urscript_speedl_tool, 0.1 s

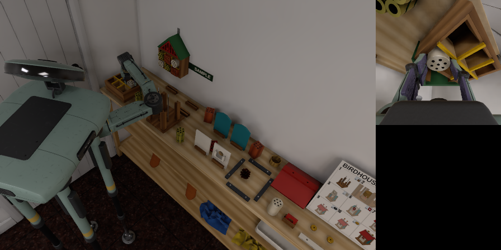R -322 1079 1382, -2 94 35, -100 0 -5, 51. Base. Camera 1187, 4 73 68, 100 -6 0

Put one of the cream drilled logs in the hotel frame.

speedl(in_tool([-0.003, 0.003, 0.006, 0.00, 0.00, 0.00]), a=5)
rq_move(168)
set_base([0.000, 0.000, 0.00])
